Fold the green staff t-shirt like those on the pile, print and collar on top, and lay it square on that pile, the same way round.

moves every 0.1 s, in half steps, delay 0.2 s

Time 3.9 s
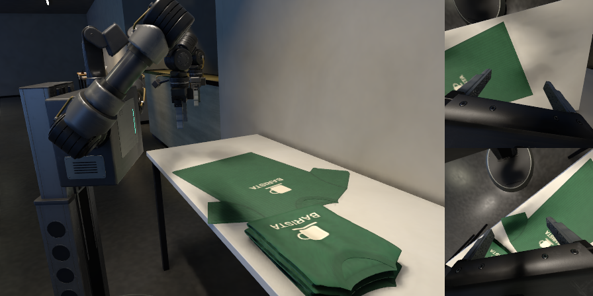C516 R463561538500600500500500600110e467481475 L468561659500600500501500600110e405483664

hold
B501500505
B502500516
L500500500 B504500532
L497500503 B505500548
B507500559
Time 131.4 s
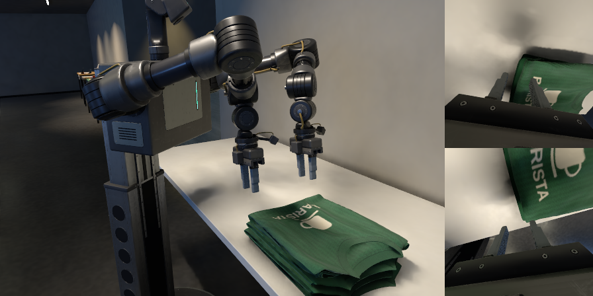C516 R518601487505599488542487410046e508497447 L566602509505599487541486410045e575506572

R500452494498502501509 L500450494500502500509
R502448493 L502448493
R503446495498500501508e477452494 L505448495499500498509
R504444493e474450495 L506446492498500499500
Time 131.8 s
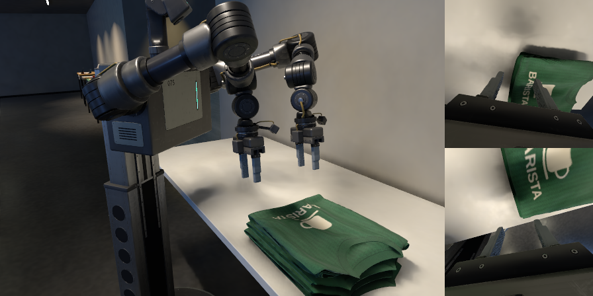C516 R518591486505599487541486410063e504489445 L566592508506599487541486410062e574500573

R504444491498500499509 L506444490498500501508
R505444488 L505442488498500501500e484458502
R505440488499500498509 L504440486499500498509
R506438486 L506438486499500498500
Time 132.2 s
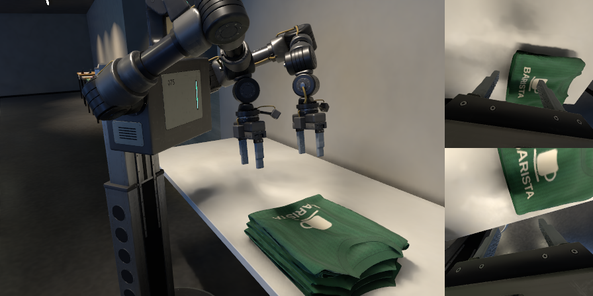C516 R519580485506599486541485410080e499479444 L568580506506599485541484410079e571492574

R506438484498500501509 L506438486498500499509
R508436483 L510436485
R508436485496500499508 L510436485498500499508
R508436483 L510434483
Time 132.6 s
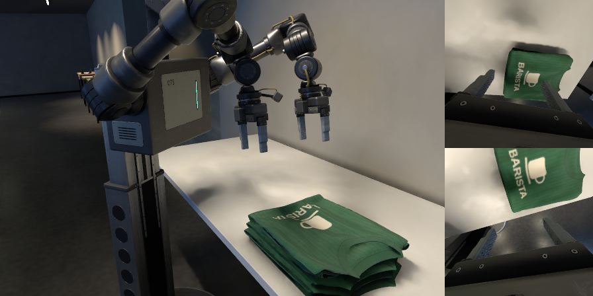C516 R521565481506599485541484410104e492471442 L570565503507598484540483410104e568484574

R505440482498500499504 L508438483498500499504
R504452484e469468500 L504452486
R506466490 L503466489498500501500
R505482495 L503482495
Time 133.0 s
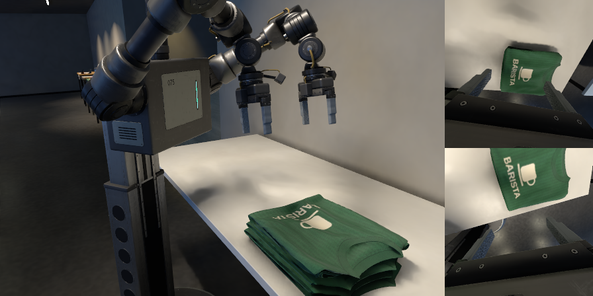C516 R522554478508598483541482411110e484463441 L571554500508598483540481410110e564478573

hold
hold
hold
R498500501
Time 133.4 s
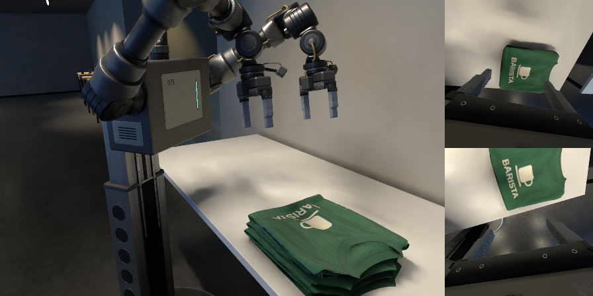C516 R522552477507598483541482411110e483462441 L571552499507598482540481411110e563477573

B499500496
L500500500 B496500485
B491500470
R495500497499502498500 L497498497 B487501454
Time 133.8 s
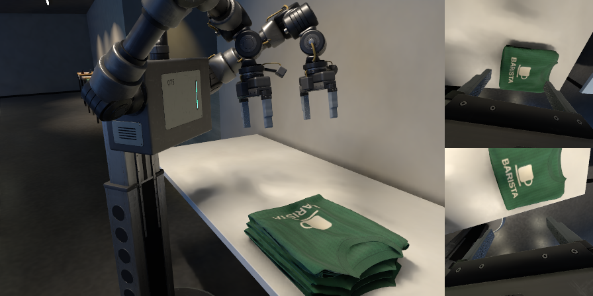C516 R521552476507598483539482410110e481462441 L570552498507598482539481410110e563477571

R493498496 L492498494 B484501442
B481501435
B480501431
B480501429
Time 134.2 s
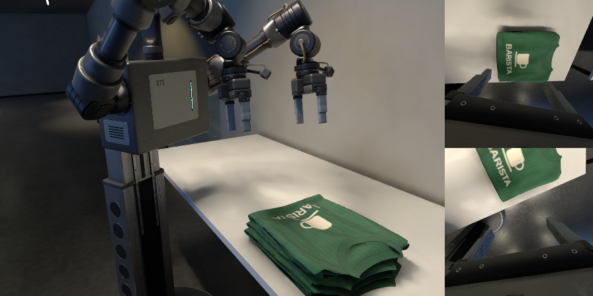C516 R503552467505598482523481405110e458462439 L555552480504598481524481405110e561477554

B481501434
B483501441
B486501451
B490501464
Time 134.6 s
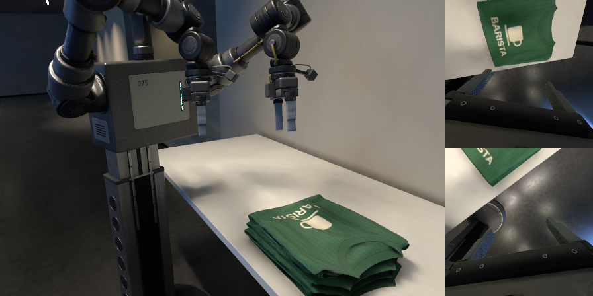C516 R480552460501598481504481402110e431462441 L534552462500598481504481402110e554477533

L504500501 B494500481
L507500502 B502500495
R507500502 B515500500
L506502500 B531500501
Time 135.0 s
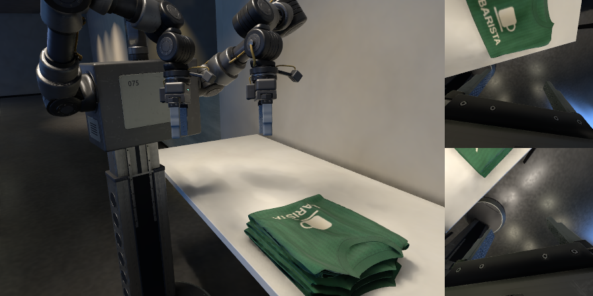C516 R471552459500598481497481402110e421462443 L525552457499598481497481402110e551477527

R508504492501498502500 L506506492 B543500499
B550500499
B550500499
R498500501 B543500500
